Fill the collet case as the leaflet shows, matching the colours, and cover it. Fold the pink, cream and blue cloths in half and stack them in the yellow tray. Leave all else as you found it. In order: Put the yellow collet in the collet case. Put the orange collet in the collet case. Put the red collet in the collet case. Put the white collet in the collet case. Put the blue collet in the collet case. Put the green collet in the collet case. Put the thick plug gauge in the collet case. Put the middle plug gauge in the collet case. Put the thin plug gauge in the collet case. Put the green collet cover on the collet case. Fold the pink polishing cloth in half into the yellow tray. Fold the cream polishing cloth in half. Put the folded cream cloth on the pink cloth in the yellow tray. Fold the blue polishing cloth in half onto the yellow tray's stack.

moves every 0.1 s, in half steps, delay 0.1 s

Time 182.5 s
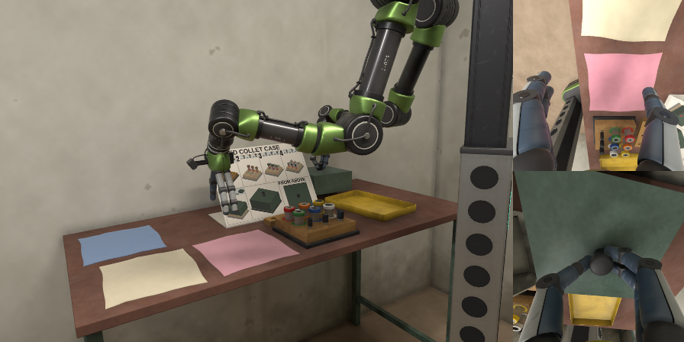C511 R570581675500600500572500569015t500485644i512516646m488517646e633522617 L474568495500600500460500592126t500575645i512426647m488426647e565525492

R509474503
hold
hold
hold
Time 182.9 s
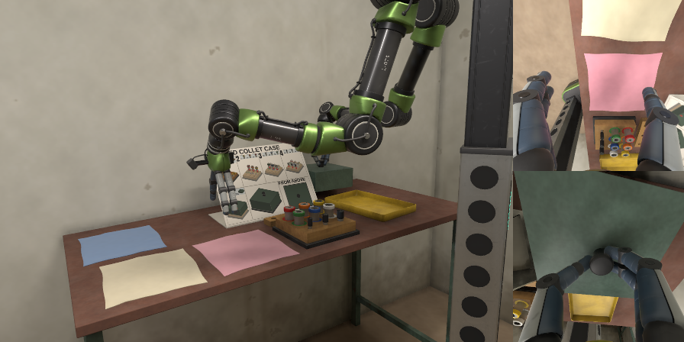C511 R571577676500600500572500569015t500485644i512516646m488517646e634522617 L474568495500600500460500592126t500575645i512426647m488426647e565525492

hold
R508484491
R516470483
R527454471
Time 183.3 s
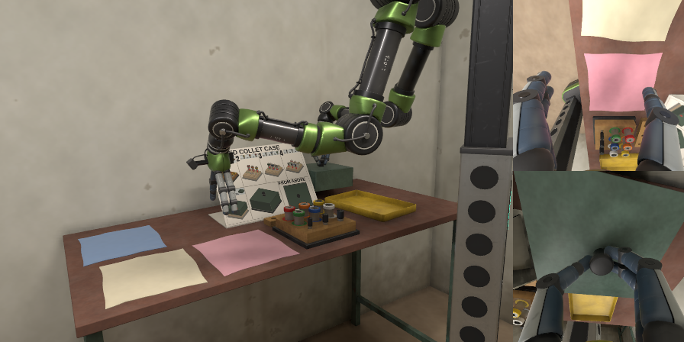C511 R572576676500600500572500569015t500485644i512516646m488517646e634522617 L474568496500600500460500592126t500575645i512426647m488426647e565525492

R534442461
R540442451
R543446441
R545456433
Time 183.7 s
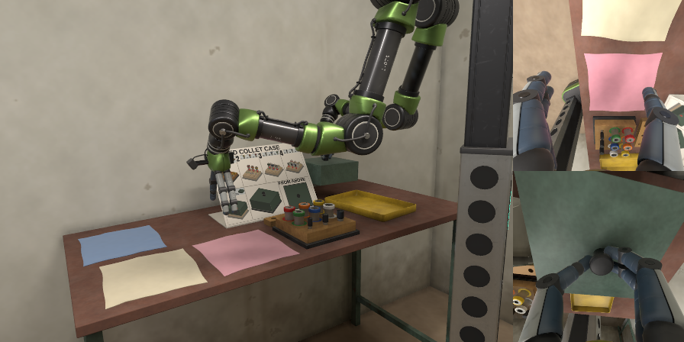C511 R577568669500600500572500569015t500485643i512516646m488517646e638524612 L474568495500600500460500592126t500575645i512426647m488426647e565525492

R546464428
R544470424
R544474424
R544480422
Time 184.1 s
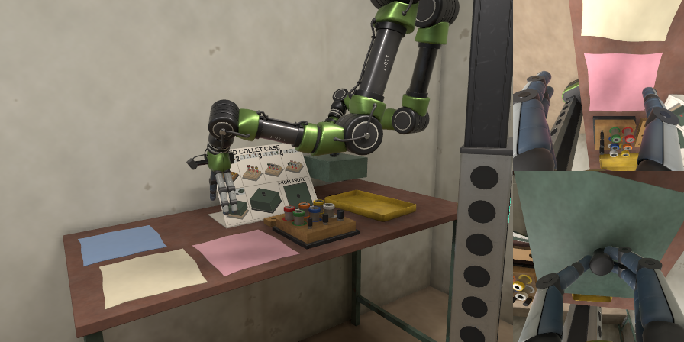C511 R584563658500600501572500569014t500485643i512516646m488517646e644527602 L474568495500600500460500592126t500575645i512426647m488426647e565525492

R546484422
R545490420
R545494420
R543496421
